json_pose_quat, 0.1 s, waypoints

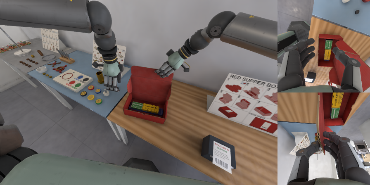R 603 -48 299, 6 59 -81, -99 12 1, 0, tips 0 -12 145, 23 6 147, 0 6 147, -23 6 147. L 491 188 274, 0 0 -100, 99 -12 0, 50, tips 0 34 145, 23 -34 147, 0 -33 147, -23 -33 147. Base. Camera 134 11 632, 66 9 -75, 14 -99 0
{"right": {"position": [0.603, -0.048, 0.299], "rotation": [0.228, -0.630, 0.712, 0.210], "gripper": 0.000, "thumb": [0.000, -0.012, 0.145], "index": [0.023, 0.006, 0.147], "middle": [0.000, 0.006, 0.147], "ring": [-0.023, 0.006, 0.147]}, "left": {"position": [0.491, 0.188, 0.274], "rotation": [0.001, -0.749, -0.663, -0.003], "gripper": 0.050, "thumb": [0.000, 0.034, 0.145], "index": [0.023, -0.034, 0.147], "middle": [0.000, -0.033, 0.147], "ring": [-0.023, -0.033, 0.147]}, "base": [0.000, 0.000, 0.000]}

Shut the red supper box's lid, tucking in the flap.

{"right": {"position": [0.590, -0.046, 0.298], "rotation": [0.276, -0.647, 0.694, 0.154], "thumb": [0.000, 0.008, 0.134], "index": [0.023, -0.004, 0.142], "middle": [0.000, -0.004, 0.142], "ring": [-0.023, -0.004, 0.142]}, "left": {"position": [0.491, 0.187, 0.274], "gripper": 0.051, "thumb": [0.000, 0.035, 0.145], "index": [0.023, -0.033, 0.147], "middle": [0.000, -0.034, 0.147]}}
